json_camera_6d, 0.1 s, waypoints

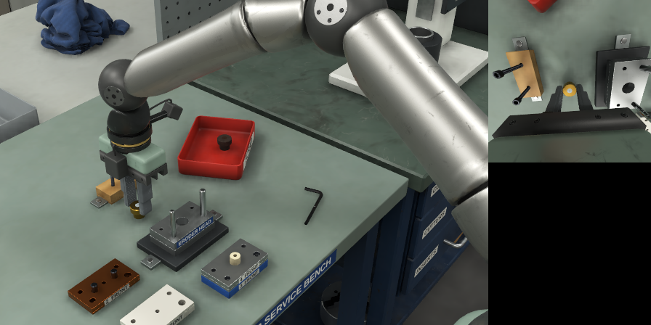R -179 67 1139, 0 82 57, 76 37 -53, 27. Camera 741, 0 -82 -58
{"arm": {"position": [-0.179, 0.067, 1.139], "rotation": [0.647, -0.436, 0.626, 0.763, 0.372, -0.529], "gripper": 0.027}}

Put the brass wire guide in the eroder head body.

{"arm": {"position": [-0.179, 0.059, 1.133], "rotation": [0.646, -0.441, 0.623, 0.764, 0.371, -0.528], "gripper": 0.015}}
